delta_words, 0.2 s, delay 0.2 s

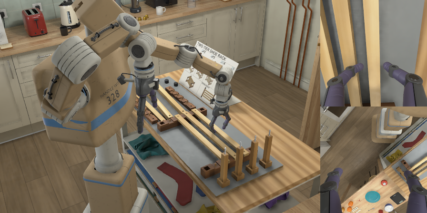R -70 635 966, 0 100 0, 29 0 96, 126, tips 0 -74 146, 0 74 147. L 248 1087 1507, -2 100 4, 88 0 47, 41, tips 0 28 146, 0 -29 147. Base. Camera 1161, -3 53 85, 100 5 0

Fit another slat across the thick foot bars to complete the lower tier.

R away 2 tipaway 0i500500500 L left 47 up 16 away 74 cw 1 close 1t500500500i500501501 B500500500
